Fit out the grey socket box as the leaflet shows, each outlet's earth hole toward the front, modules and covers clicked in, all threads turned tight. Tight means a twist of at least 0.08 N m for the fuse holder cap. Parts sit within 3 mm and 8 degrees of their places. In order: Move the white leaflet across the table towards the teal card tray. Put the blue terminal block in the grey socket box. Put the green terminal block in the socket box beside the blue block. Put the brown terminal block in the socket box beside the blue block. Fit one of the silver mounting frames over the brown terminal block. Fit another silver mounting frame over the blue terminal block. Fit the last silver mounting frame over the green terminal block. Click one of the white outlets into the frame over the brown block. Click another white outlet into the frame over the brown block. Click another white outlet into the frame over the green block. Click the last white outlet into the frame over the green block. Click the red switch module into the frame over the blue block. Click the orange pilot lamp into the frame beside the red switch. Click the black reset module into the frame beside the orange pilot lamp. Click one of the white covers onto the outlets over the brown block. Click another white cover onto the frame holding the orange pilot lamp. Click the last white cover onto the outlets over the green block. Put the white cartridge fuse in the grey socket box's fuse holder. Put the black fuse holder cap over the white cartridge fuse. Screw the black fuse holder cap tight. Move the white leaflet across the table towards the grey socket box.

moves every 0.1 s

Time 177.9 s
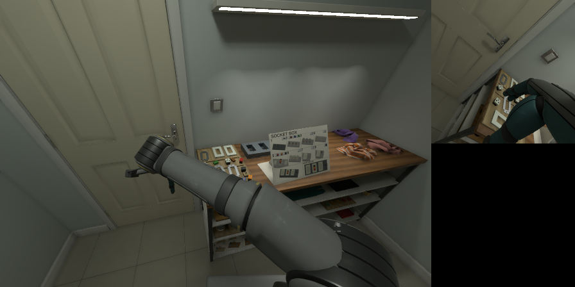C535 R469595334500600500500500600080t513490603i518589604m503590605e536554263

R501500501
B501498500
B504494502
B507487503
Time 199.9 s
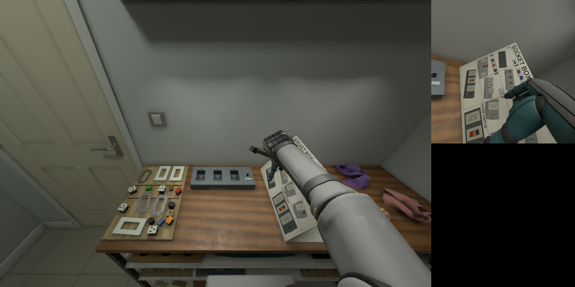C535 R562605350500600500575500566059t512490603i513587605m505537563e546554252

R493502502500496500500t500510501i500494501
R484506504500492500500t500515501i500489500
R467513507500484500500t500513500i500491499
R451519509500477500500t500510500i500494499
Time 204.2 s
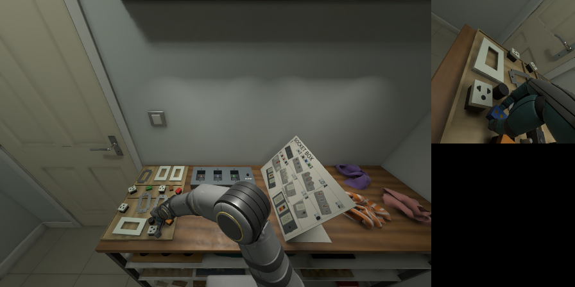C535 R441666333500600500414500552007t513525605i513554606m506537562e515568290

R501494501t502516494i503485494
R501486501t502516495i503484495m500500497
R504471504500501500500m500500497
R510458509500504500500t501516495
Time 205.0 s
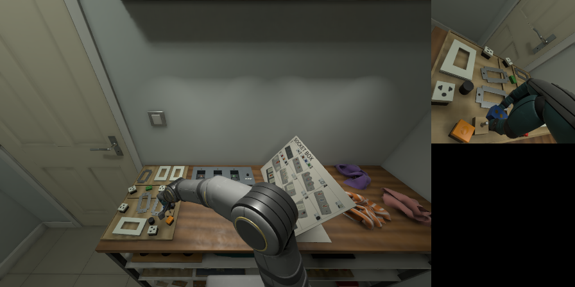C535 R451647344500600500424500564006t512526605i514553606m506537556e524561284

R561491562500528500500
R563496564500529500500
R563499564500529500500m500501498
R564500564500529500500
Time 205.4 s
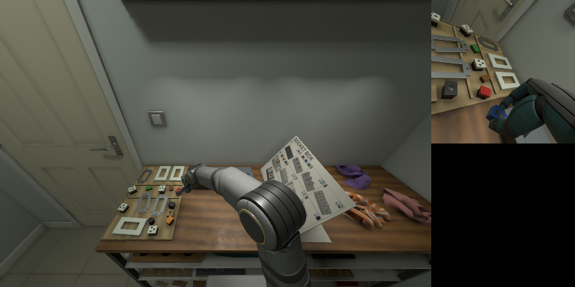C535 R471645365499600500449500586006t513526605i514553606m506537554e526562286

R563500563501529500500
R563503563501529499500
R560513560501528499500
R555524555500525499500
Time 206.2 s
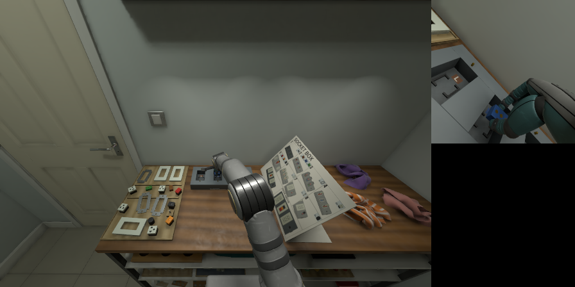C535 R504655398500600500499500600007t513526605i514553606m506538553e522575302

hold
hold
hold
hold
hold
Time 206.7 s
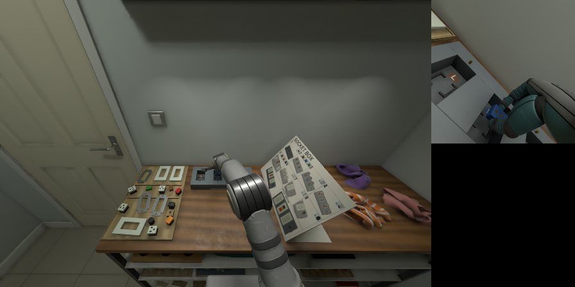C535 R505656398500600500500500600007t513526605i514553606m506538553e522575303

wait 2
R500501499
R500504499
R500509499501501499500
R501514500
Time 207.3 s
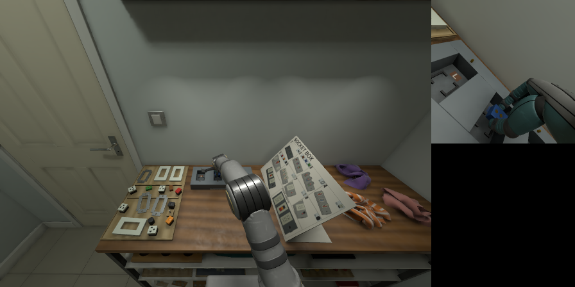C535 R504658398500600501501499600007t513526605i514553606m506538553e521575303

R500517500501502499500
R500517500
R500515499501501499500
R501511500501501499500
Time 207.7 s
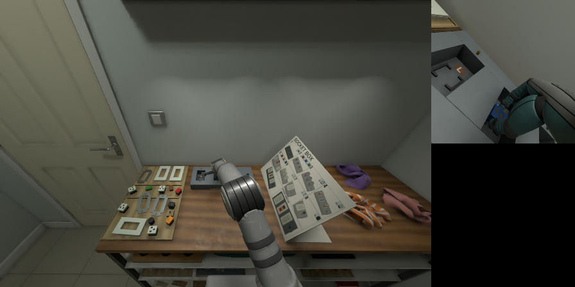C535 R504664398501600502502498600007t513526605i514553606m506538553e518578304

R501506501
R502503502
R503501501
R504501499
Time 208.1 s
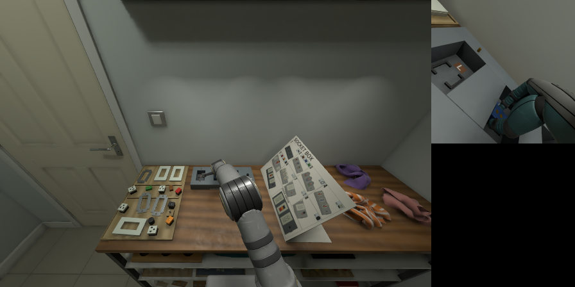C535 R505665398502600502503498600007t514526605i514553606m506538553e517579304

R503501497
R500500497
R499500498
R499501500
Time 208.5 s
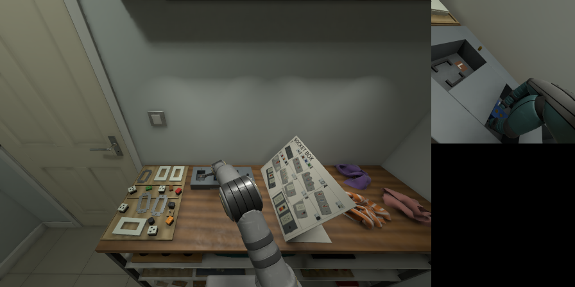C535 R505665398502600502503498600006t513526605i514553606m506538553e517579304

hold
R500501501
Rt503515495
hold
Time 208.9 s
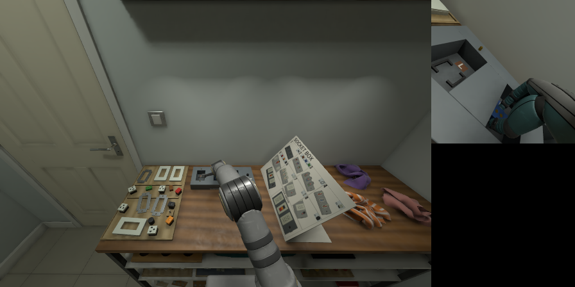C535 R505665398502600502503498600007t514526605i514553606m506538553e517579304

R501500500
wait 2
Rt502512497i501488496
R501499500t501504499i500496499
Rt500499500i500501500
R501497500t500499500i500501500
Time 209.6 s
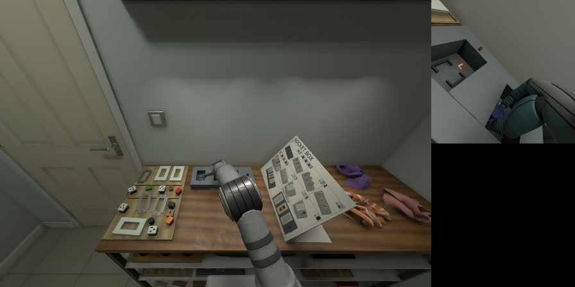C535 R505665398502600502503498600009t514525605i513555606m506538553e517579304

R501494500t500498500i500501500
R501488500t500498500i500502500
R501479500t500495500i500505500m500500501
R501469500i500504500m500499505
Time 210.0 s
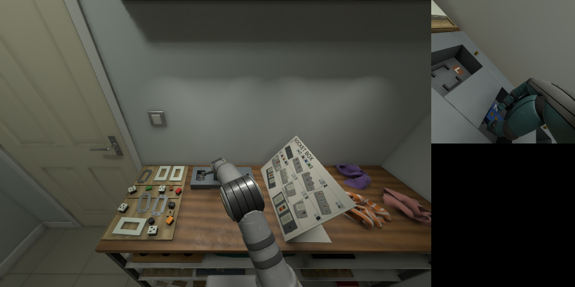C535 R505661398502600502503498600014t513521605i513558606m506538553e518577303

R501463500t500497499i500502499m500498506
R501462500m500499506
R500469500t499500500m499500505
R500477500i499500500
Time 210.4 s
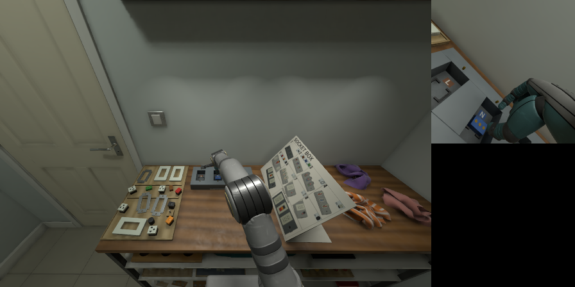C535 R505649398502600502503498600015t513519604i513559605m505536560e520573300

R500487500m500500502
hold
Ri500499500m500500501
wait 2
B500502500
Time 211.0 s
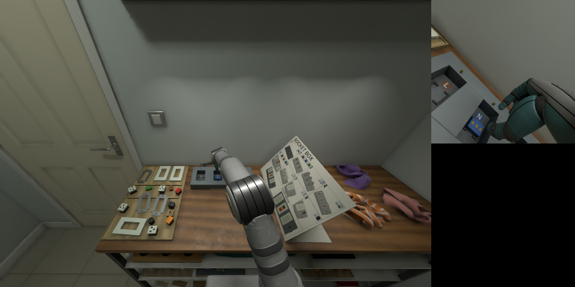C535 R505647398502600502503498600015t513520605i513559605m505536562e521572299

B500509500
B500520500
B500532500
B501542500
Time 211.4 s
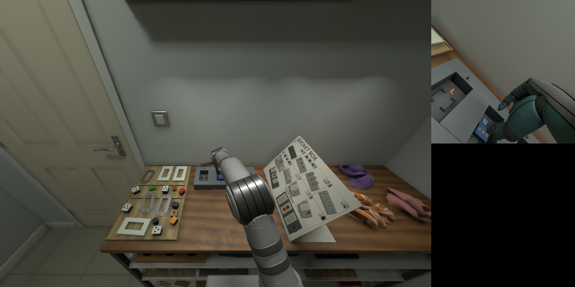C535 R504647398501600502503498600015t513520605i513559605m505536562e518572299

B501550500
B501558500
B500565500
B501570500
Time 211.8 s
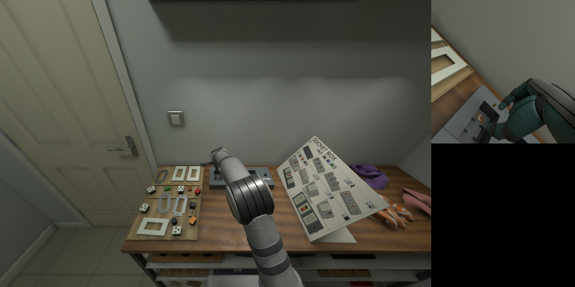C535 R504647398502600502503498600015t513520605i513559605m505536562e520572299

R500500500 B501572500
B501573500
B500572500
B500570500
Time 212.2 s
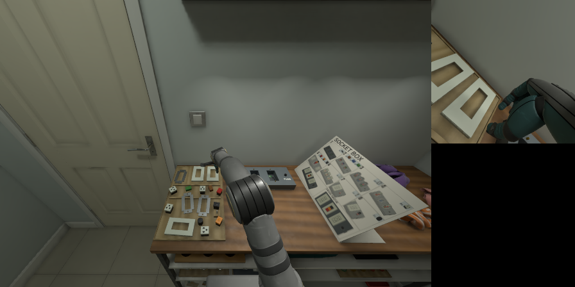C535 R505647398502600502503498600015t513520605i513559605m505536562e521572299

B501566500
B501560500
B501552500
B500543500
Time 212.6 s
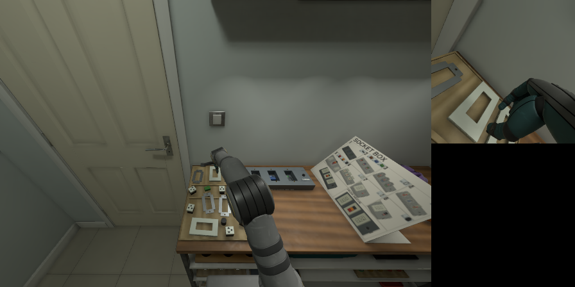C535 R505647398502600502503498600015t513520605i513559605m505536562e522572299

B500534500
B500523500
B500512500
hold
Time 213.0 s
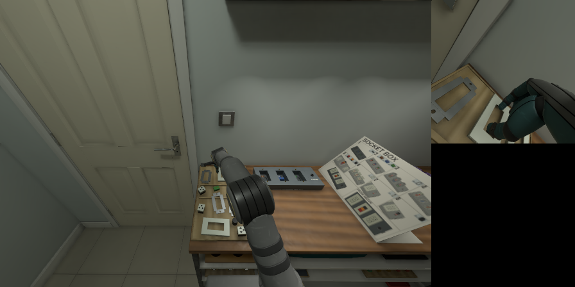C535 R505647398502600502503498600015t513520605i513559605m505536562e522572299

hold
hold
hold
R499494492500495498500
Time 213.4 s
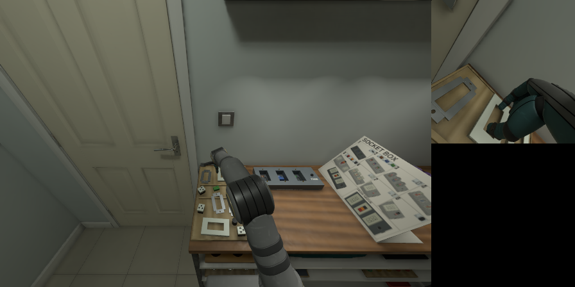C535 R505647398502600502503498600015t513520605i513559605m505536562e521572299

R499491482500489496500
R497501465500480493500
R495519454499473491500
R495534455499473491500
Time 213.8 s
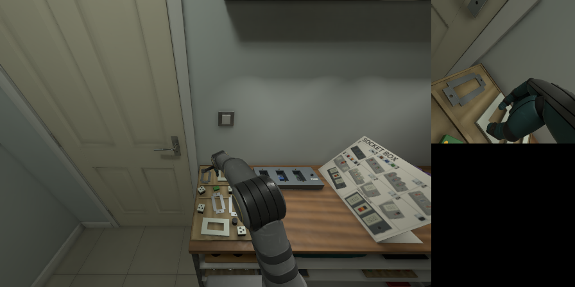C535 R504647389508600503484498599015t513520605i513559605m505536562e524567293

R496539465500479493500
R498532480500488496500
R499523491
R500512498
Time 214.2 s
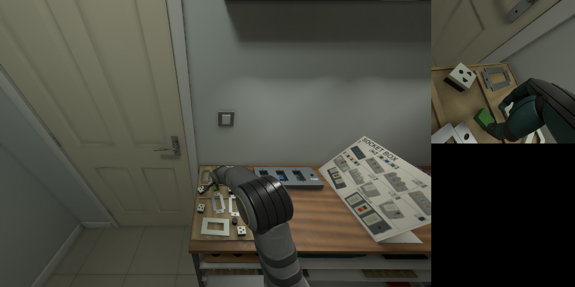C535 R503659380514599505465500594015t513520605i513559605m505536562e525566292

hold
hold
hold
R500504499
R499509499
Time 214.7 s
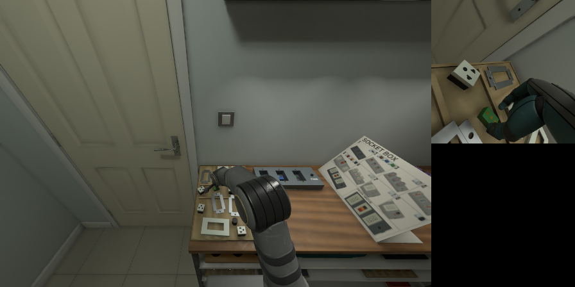C535 R503660379514599505465500594015t513520605i513559605m505536562e525566293

R499513499
R500514500
R501510500500499500500
hold
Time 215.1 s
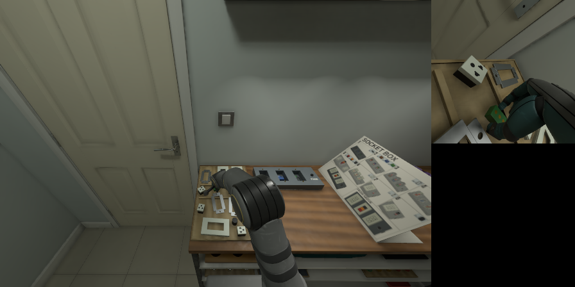C535 R502665379514599505465500594015t513520605i513559605m505536562e523568295

hold
hold
R501500500t500503500i500497500
Rt500506500i500495500
Ri500495500
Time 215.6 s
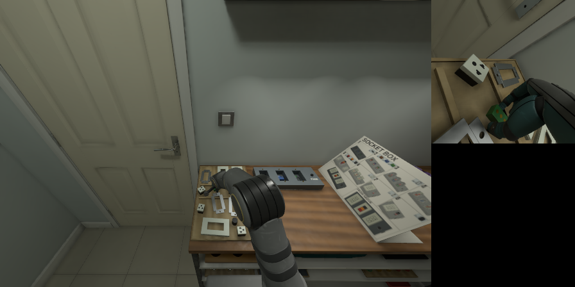C535 R503665379514599505465500594013t513521605i513558605m505536562e523568295

Rt500505500i500495500
Rt500501500
Rt501505498i501494498
R504494501500501500500t501511496i502489496m500500498
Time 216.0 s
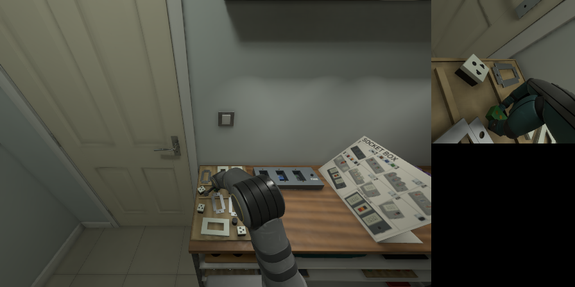C535 R503665379514599505465500594008t513524605i513554606m505536562e523568295

R510486502t501516495i502486495m500500497
R524472504500502500500
R539462506500503500500m500500497
R558464509500505500500
